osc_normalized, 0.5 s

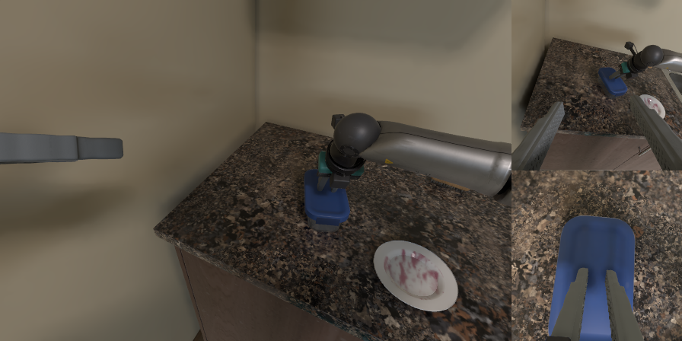R 481 -326 990, 43 -19 -88, -42 -91 -1, 21. L 340 70 1258, 49 -74 -46, -67 -66 35, 80. Camera 92 -26 1395, 76 -24 -61, -30 -95 0

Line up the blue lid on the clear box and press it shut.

[0.002, -0.002, -0.136, 0.000, 0.000, 0.000, 0.48, 0.000, -0.001, 0.000, 0.000, 0.000, 0.000, -1.00]
